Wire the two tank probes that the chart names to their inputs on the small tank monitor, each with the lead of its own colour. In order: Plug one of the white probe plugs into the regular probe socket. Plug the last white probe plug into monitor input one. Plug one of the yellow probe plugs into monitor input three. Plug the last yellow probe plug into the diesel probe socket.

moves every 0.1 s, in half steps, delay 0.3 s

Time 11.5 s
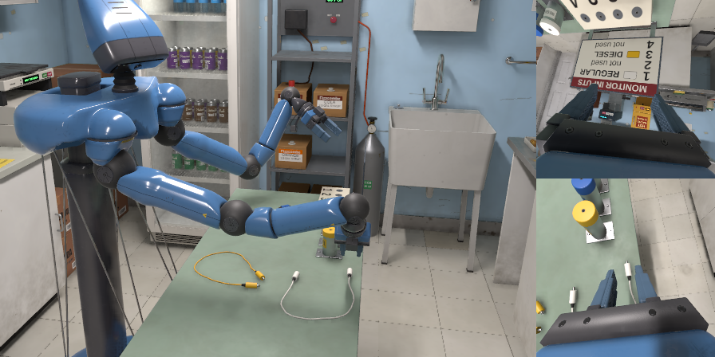C520 R560686604509582556599500484034e478654589 L563641753571557458551500586094e481673754

R497502500
hold
hold
R500502500
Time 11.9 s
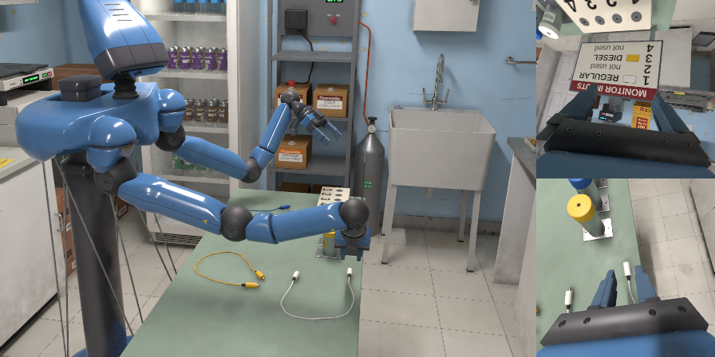C520 R560688604509582556599500484034e478656589 L563643753570557458551500586094e481675754

hold
R501506502 L500500500
R501516504
R500532510
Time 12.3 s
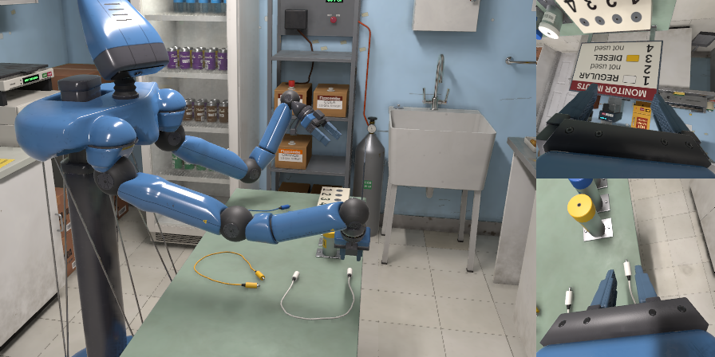C520 R560688604509582556599500484034e478656589 L563643753570557458551500586094e481675754

R501550514
R501554514502500499500
R503548513
R501538512
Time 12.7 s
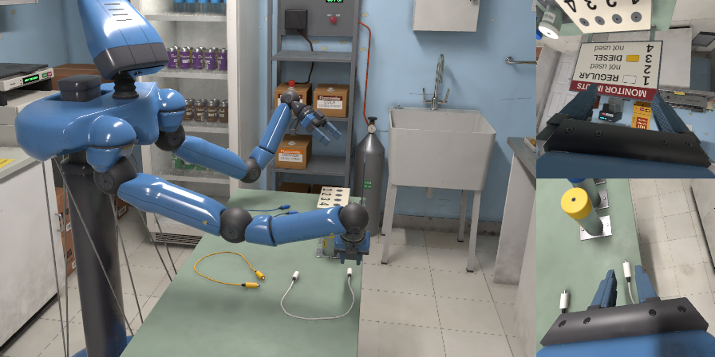C520 R560695606509582556599500484034e478659590 L563643753570557458551500586094e481675754

R500524507
R501514504
hold
hold
